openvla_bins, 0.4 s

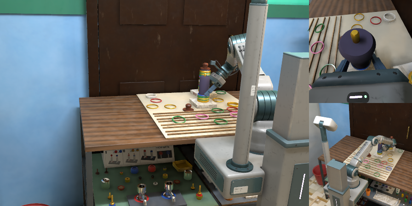R 275 -61 1882, -71 71 5, -24 -32 92, 65. Base. Camera 599, 3 -95 -31

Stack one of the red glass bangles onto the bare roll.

138 128 129 128 125 127 186 128 128 128
